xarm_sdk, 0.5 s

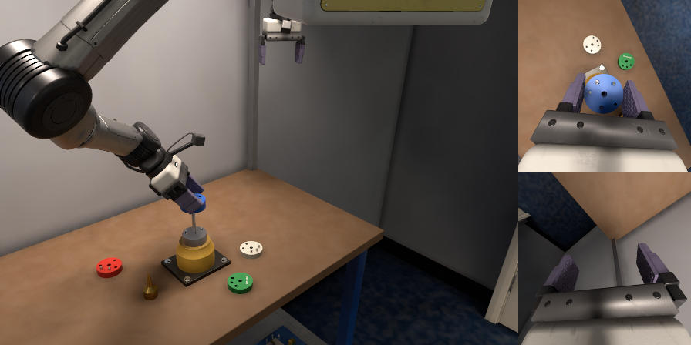R 460 18 438, 0 0 -100, 0 100 0, 94. L 170 296 186, -9 -64 -77, -99 15 0, 57. Base. Camera -655 354 647, 87 -22 -43, -24 -97 2
right.set_servo_cartesian([459.5, 18.5, 438.0, -180.0, 0.0, -180.0])
right.set_gripper_position(850)
left.set_servo_cartesian([170.1, 295.9, 186.4, -179.8, -40.0, -98.7])
left.set_gripper_position(517)
base.move(0.0, 0.0, 0.0)

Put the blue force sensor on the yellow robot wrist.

left.set_servo_cartesian([170.2, 296.6, 173.5, -179.8, -39.9, -98.7])
left.set_gripper_position(425)
base.move(-0.1, 0.2, 0.0)
